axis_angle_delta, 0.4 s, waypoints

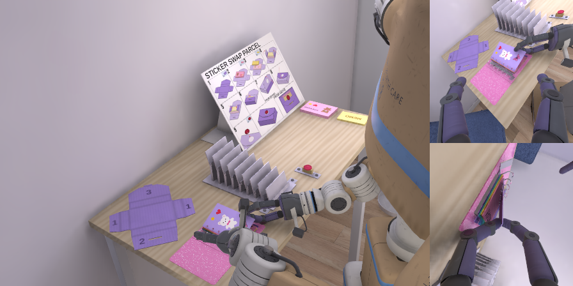R 386 -130 44, 98 11 -18, 13 34 93, 0, tips 0 -7 145, 0 5 146. L 405 18 121, 27 -75 -60, -96 -18 -21, 126, tips 0 75 146, 0 -74 147. Base. Camera 293 706 820, 15 -83 -54, -99 -11 -10

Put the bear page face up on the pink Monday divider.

right position: 0.1 0.1 0.0; rotation: -0.13 0.99 0.00 6.8; thumb: 0.0 -0.2 0.0; index: 0.0 0.2 0.0
left position: 1.8 -0.5 -0.3; rotation: 0.43 -0.82 -0.39 6.3
base: 0.0 0.0 0.0
